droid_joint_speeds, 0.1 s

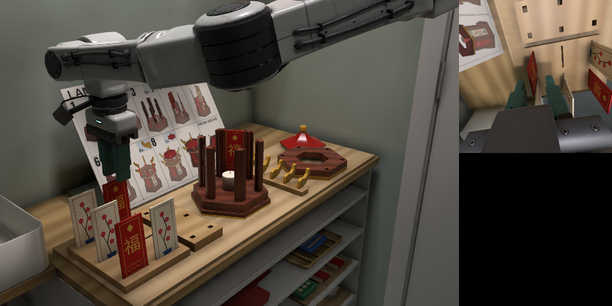R joints -70 75 93 67 -77 -82 91, 812 306 148, 0 0 -100, -100 -1 0, 32. Torso joints 522. Base. Camera 92 784 527, 62 -69 -38, -75 -66 -1

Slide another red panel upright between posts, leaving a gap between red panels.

[0.01, -0.06, 0.02, -0.06, 0.04, 0.05, 0.03, 0.66, -0.001, 0.000, 0.000, 0.00]
